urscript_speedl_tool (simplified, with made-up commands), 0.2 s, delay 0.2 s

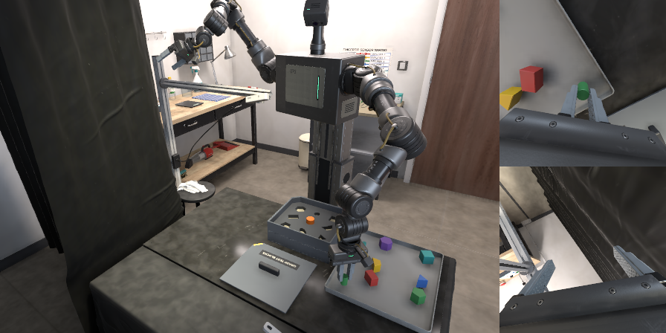R -381 158 1454, -86 50 7, -31 -41 -86, 110. L 280 764 748, 0 100 0, -99 0 -13, 20. Base. Camera 815, -2 43 90, 100 4 0

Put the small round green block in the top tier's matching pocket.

right: speedl(in_tool([0.000, 0.000, 0.000, 0.00, 0.00, 0.00]), a=5)
right: rq_move(0)
left: speedl(in_tool([-0.113, -0.009, -0.186, 0.00, -0.01, -0.02]), a=5)
left: rq_move(255)
set_base([0.000, 0.000, 0.00])
